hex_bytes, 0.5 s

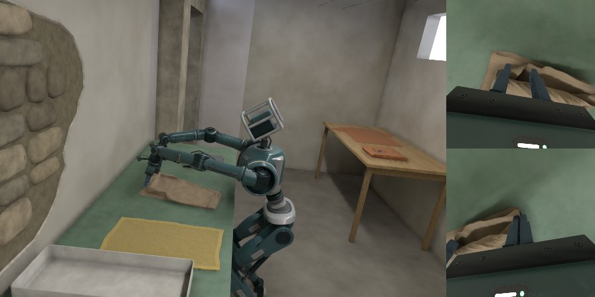R -334 806 1920, -14 99 0, 32 4 95, 2. L -361 812 1724, -26 96 1, 2 0 100, 37. Base. Camera 866, 3 31 95, 100 -10 0

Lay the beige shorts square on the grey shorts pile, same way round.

800800800800800800FE07CF8018927FD7D88C7AAC800800800
